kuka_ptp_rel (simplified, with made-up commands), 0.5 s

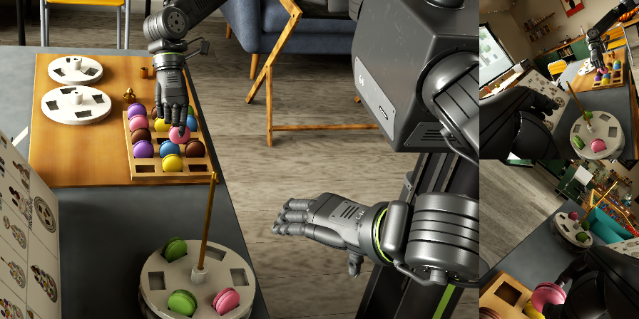R joints 75 59 -92 105 116 -55 -57, 431 -163 110, -11 6 -99, 0 100 6, 11, tips 12 23 104, 13 55 105, 6 37 57, -8 34 51, -17 33 46. L joints -50 69 69 114 128 -80 -35, 336 375 298, -3 -36 -93, -66 71 -25, 81, tips 13 10 103, 18 -89 104, 3 -90 105, -11 -90 102, -24 -88 86. Torso joints 775. Base. Camera 616 906 804, -24 -79 -57, -97 19 14

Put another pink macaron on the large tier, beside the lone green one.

R: PTP_REL {A1 4.84, A2 -17.44, A3 -6.23, A4 4.44, A5 -20.24, A6 12.75, A7 37.01}
R: GRIP(0.0)
R: SET_ring({ring_x 0.3, ring_y 0.4, ring_z -1.4})
R: SET_little({little_x -0.2, little_y 1.0, little_z -0.5})
L: PTP_REL {A1 0.00, A2 -0.09, A3 0.03, A4 0.05, A5 -0.01, A6 -0.04, A7 -0.02}
